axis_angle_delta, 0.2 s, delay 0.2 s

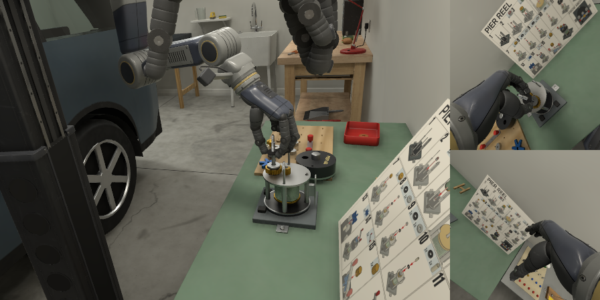R 369 -393 1248, 0 0 -100, 100 0 0, 96, tips 15 -12 123, 21 106 124, 4 106 125, -13 107 122, -28 104 102. L 412 -14 996, 2 -1 -100, -90 44 -2, 21, tips 15 -28 125, 24 -64 125, 7 -66 125, -10 -41 62, -22 -40 56. Base. Camera 387 -644 1288, -11 90 -42, 99 8 -8

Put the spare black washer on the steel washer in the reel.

right position: 0.0 0.0 0.0
left position: 0.0 0.0 -2.4; rotation: -0.08 -0.97 0.22 0.1; gripper: 0.6; thumb: 0.0 -0.3 -0.1; index: 0.0 0.0 0.0; middle: 0.0 0.2 0.0; ring: 0.0 0.0 0.0; little: 0.0 0.0 0.0
base: 0.0 0.0 0.0
